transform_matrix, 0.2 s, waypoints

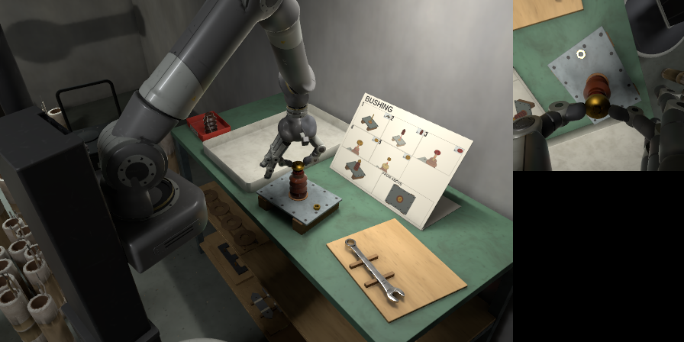R 572 13 175, 0 0 -100, -78 63 0, 32, tips 0 -31 158, 30 97 176, 0 25 160, -30 102 174. Base. Camera -218 -651 885, 56 60 -58, 70 -71 -6
matrix: -0.626 -0.780 0.000 0.572 -0.780 0.626 0.002 0.013 -0.001 0.001 -1.000 0.175; gripper: 0.032; thumb: 0.000 -0.031 0.158; index: 0.030 0.097 0.176; middle: 0.000 0.025 0.160; ring: -0.030 0.102 0.174
base: 0.000 0.000 0.000

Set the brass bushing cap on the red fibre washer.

matrix: -0.625 -0.780 0.002 0.573 -0.780 0.625 0.002 0.013 -0.002 0.000 -1.000 0.167; gripper: 0.017; thumb: 0.000 -0.023 0.155; middle: 0.000 0.015 0.156; ring: -0.030 0.108 0.169
